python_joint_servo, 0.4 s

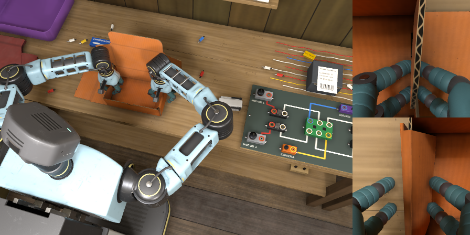R joints 91 34 -101 94 -90 80 148, 492 -127 46, 0 0 -100, -2 100 0, 40, tips 19 -27 131, 19 29 131, -19 28 131, -19 -27 131. L joints 75 30 -85 90 -103 87 151, 487 97 16, -1 0 -100, 0 100 0, 0, tips 18 7 129, 19 -5 129, -19 -1 128, -19 12 129. Torso joints 614. Base. Camera -65 -378 1181, 38 14 -91, 26 -96 -4
right.servo_j([1.591, 0.602, -1.764, 1.632, -1.569, 1.388, 2.576])
right.gripper.move(0.040)
right.move_thumb(0.019, -0.027, 0.131)
right.move_index(0.019, 0.029, 0.131)
right.move_middle(-0.019, 0.028, 0.131)
right.move_ring(-0.019, -0.027, 0.131)
left.servo_j([1.307, 0.516, -1.491, 1.577, -1.795, 1.526, 2.628])
left.gripper.move(0.000)
left.move_thumb(0.018, 0.007, 0.129)
left.move_index(0.019, -0.005, 0.129)
left.move_middle(-0.019, -0.001, 0.128)
left.move_ring(-0.019, 0.012, 0.129)
torso.move(0.614)
base.move(0.000, 0.000, 0.000)

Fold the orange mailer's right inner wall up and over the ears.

right.servo_j([1.594, 0.628, -1.770, 1.681, -1.601, 1.363, 2.605])
right.gripper.move(0.036)
right.move_thumb(0.019, -0.024, 0.131)
right.move_index(0.019, 0.025, 0.131)
right.move_middle(-0.019, 0.023, 0.130)
right.move_ring(-0.019, -0.024, 0.131)
left.servo_j([1.299, 0.516, -1.495, 1.572, -1.798, 1.516, 2.622])
left.move_thumb(0.018, -0.016, 0.115)
left.move_index(0.019, 0.031, 0.097)
left.move_middle(-0.019, 0.023, 0.112)
left.move_ring(-0.019, -0.017, 0.112)
